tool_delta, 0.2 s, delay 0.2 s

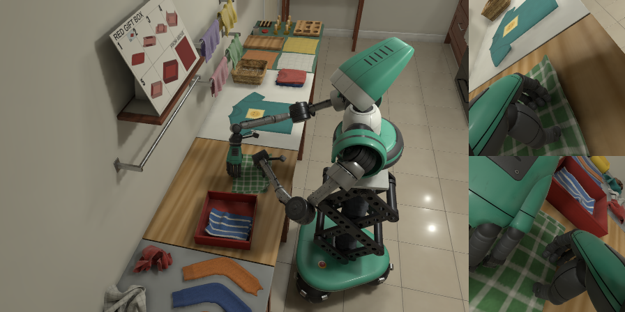R -50 1286 1263, 1 100 1, -10 1 -99, 44, tips 15 18 124, 21 76 126, 4 76 125, -12 77 122, -28 79 109. L 76 1286 1256, 0 100 -1, -6 -1 -100, 43, tips 15 -18 124, 21 -76 125, 4 -76 125, -12 -77 122, -28 -79 109. Base. Camera 1303, -4 68 73, 100 6 0

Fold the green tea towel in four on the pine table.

R500500504500500500501t500500500i500500500m499500500r500500500l500500500 L500500506500500500501t500500500i500500500m500500500r500500500l500500500 B500500500
